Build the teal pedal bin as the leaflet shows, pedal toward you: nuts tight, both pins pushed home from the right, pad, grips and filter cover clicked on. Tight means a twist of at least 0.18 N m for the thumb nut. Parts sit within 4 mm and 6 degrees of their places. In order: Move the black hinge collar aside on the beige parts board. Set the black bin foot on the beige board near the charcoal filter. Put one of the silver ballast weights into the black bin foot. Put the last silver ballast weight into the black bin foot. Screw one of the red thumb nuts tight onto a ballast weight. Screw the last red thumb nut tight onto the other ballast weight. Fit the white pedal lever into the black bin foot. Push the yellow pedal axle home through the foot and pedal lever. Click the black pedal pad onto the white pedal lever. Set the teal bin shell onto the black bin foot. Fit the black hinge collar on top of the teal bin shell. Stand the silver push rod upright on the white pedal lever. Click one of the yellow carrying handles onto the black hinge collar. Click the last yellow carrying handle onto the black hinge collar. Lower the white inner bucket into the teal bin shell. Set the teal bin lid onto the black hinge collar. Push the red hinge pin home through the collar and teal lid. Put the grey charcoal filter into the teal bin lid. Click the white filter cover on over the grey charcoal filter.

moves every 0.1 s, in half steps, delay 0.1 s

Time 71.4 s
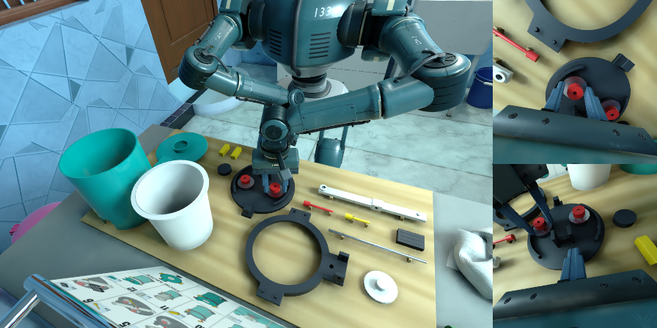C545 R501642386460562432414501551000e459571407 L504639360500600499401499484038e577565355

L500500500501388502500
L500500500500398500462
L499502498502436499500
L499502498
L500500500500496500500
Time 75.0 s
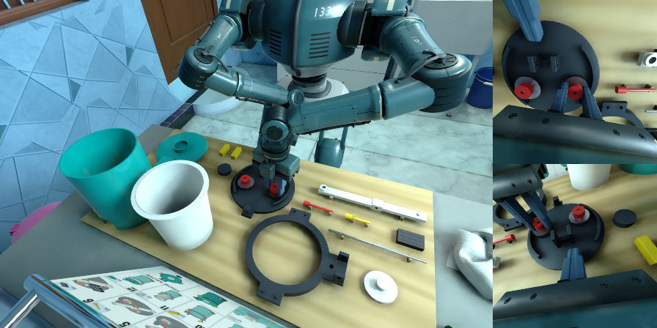C545 R501642386460562432414501551000e459571407 L505639360499600500564500423026e577565355

L498500496497604499512
L498500496497566499500
hold
hold
hold
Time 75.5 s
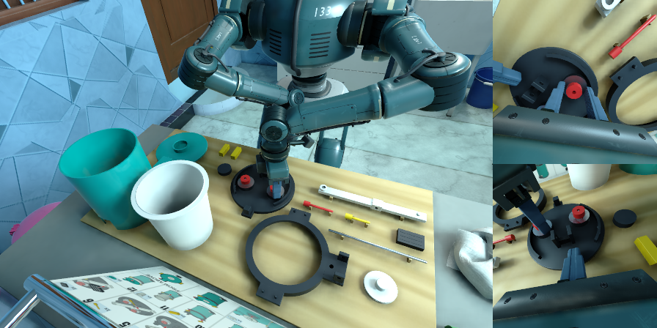C545 R501642386460562432414501551000e459571407 L504639360500600499509499400038e576564355

hold
L500502500500454500500
L500502500500406500500
L500502500501390502500
L500502500501388502500e502496499
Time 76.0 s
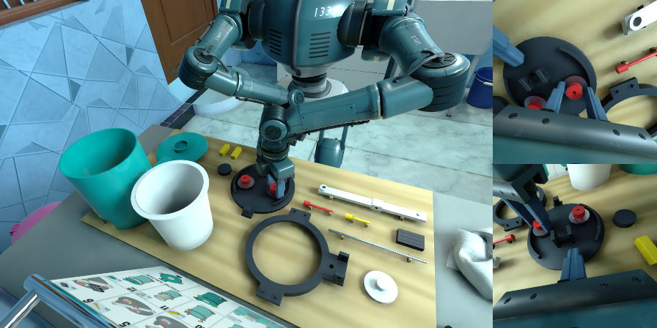C545 R501642386460562432414501551000e459571407 L504639360500600498560499420038e576565355

L500500500501390502500
L499500498501390502500
L499500498501388502500
L499502498501388502500e499498498
L500502500501390502500
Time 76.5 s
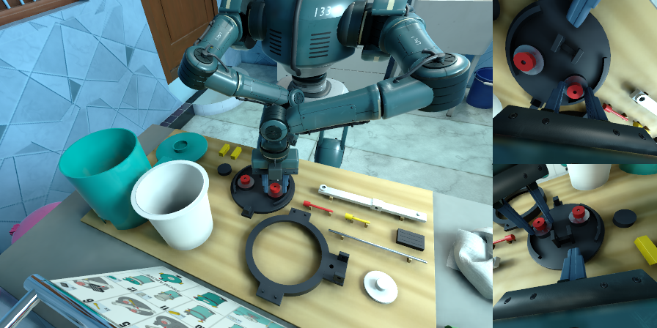C545 R501642386460562432414501551000e459571407 L504640360500600499599500514038e576565355

L500500500501390502500
L500500500501388502500
L500500500501388502500e497500499
L499500498501388502500
L499500498501390502500
